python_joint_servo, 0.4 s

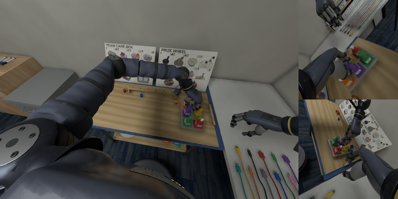R joints 105 83 -112 122 100 -47 -21, 430 -279 193, 0 0 -100, 58 82 0, 32, tips 15 23 125, 24 71 126, 7 70 125, -10 41 66, -22 39 59. L joints 83 16 -99 78 113 -47 -47, 517 -71 123, 0 -3 -100, 11 99 -3, 14, tips 15 -32 124, 23 -60 125, 6 -62 125, -10 -43 56, -22 -42 51. Torso joints 723. Base. Head 23 53. Camera 119 29 626, 56 24 -79, 39 -92 0
right.servo_j([1.826, 1.443, -1.962, 2.126, 1.745, -0.823, -0.373])
right.gripper.move(0.032)
right.move_thumb(0.015, 0.023, 0.125)
right.move_index(0.024, 0.071, 0.126)
right.move_middle(0.007, 0.070, 0.125)
right.move_ring(-0.010, 0.041, 0.066)
right.move_little(-0.022, 0.039, 0.059)
left.servo_j([1.449, 0.285, -1.729, 1.370, 1.978, -0.829, -0.816])
left.gripper.move(0.014)
left.move_thumb(0.015, -0.032, 0.124)
left.move_index(0.023, -0.060, 0.125)
left.move_middle(0.006, -0.062, 0.125)
left.move_ring(-0.010, -0.043, 0.056)
left.move_little(-0.022, -0.042, 0.051)
torso.move(0.723)
base.move(0.000, 0.000, 0.000)
head.move(0.400, 0.917)

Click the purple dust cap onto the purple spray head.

right.move_ring(-0.010, 0.041, 0.065)
right.move_little(-0.021, 0.039, 0.059)
left.servo_j([1.433, 0.282, -1.730, 1.359, 1.971, -0.824, -0.827])
left.gripper.move(0.001)
left.move_thumb(0.016, -0.044, 0.121)
left.move_index(0.023, -0.053, 0.123)
left.move_middle(0.006, -0.057, 0.123)
